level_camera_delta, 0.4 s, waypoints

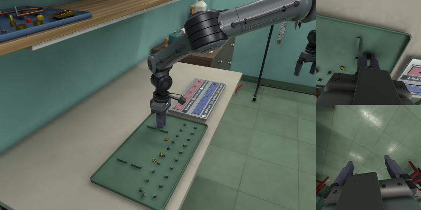R 840 551 1253, 0 100 0, 97 0 23, 94. L 11 608 840, 0 100 1, 45 0 90, 13. Base. Camera 627, 0 52 85, 100 1 0

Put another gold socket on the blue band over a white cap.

R500500500 L501487500500500500495 B500500500
